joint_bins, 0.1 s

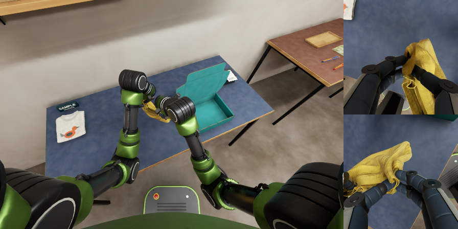R joints -34 6 130 5 -80 167, 476 45 292, 29 11 -95, -65 -70 -28, 0, tips 0 -16 144, 12 0 146, -12 -2 144. L joints -12 16 123 10 -110 131, 534 156 292, 14 35 -93, 50 -83 -24, 0, tips 0 18 143, 12 2 146, -12 3 144. Torso joints 689. Base. Head 0 58. Camera 102 0 880, 53 0 -85, 0 -100 0

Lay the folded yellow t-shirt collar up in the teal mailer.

128 128 128 128 128 128 0 128 128 128 128 128 128 128 128 128 128 128 128 128 128 128 0 128 128 128 128 128 128 128 128 128 128 128 137 115 128 128
